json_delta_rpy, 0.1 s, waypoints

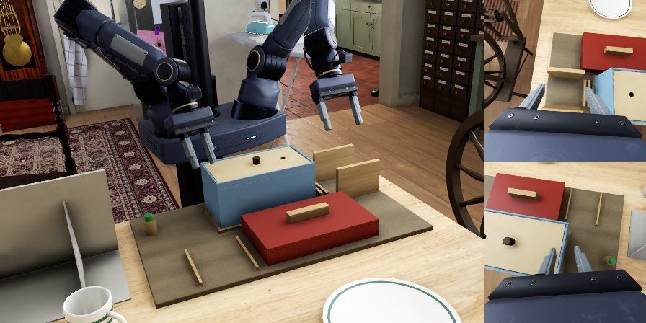R 524 -254 927, 48 5 -88, 12 -99 1, 36. L 570 125 951, 52 -7 -85, -14 -99 -1, 80. Camera 1518 -647 1364, -83 41 -39, 47 88 -7

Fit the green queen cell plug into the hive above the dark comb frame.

{"right": {"position": {"x": -9.9, "y": -44.8, "z": -7.1}, "rotation": {"roll": -0.1, "pitch": -1.0, "yaw": -9.9}}, "left": {"position": {"x": 0.0, "y": -0.1, "z": 0.0}}}
